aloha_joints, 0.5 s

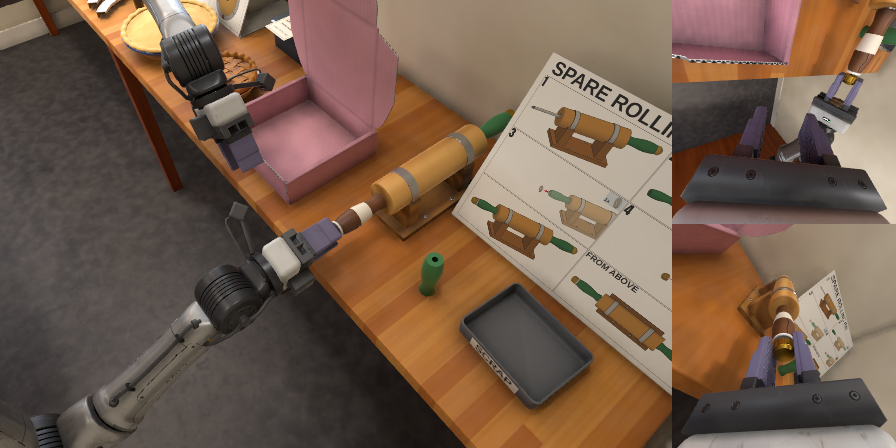R joints -5 7 -12 119 6 -22 109, 506 -150 85, 97 26 0, 8 -31 95, 24. L joints 79 37 -95 122 -111 50 -76, 433 20 121, 15 -55 -82, 22 -79 57, 42. Torso joints 324. Base. Camera 360 -553 683, 22 56 -80, 92 -40 -2
[1.383, 0.648, -1.658, 2.121, -1.940, 0.881, -1.323, 0.44, -0.090, 0.124, -0.214, 2.083, 0.096, -0.393, 1.905, 0.25, 0.324, 0.000, 0.000, 0.000]

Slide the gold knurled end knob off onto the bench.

[1.383, 0.649, -1.658, 2.121, -1.939, 0.881, -1.323, 0.44, -0.026, 0.328, -0.387, 2.081, -0.367, -0.421, 1.415, 0.00, 0.324, 0.000, 0.000, 0.000]
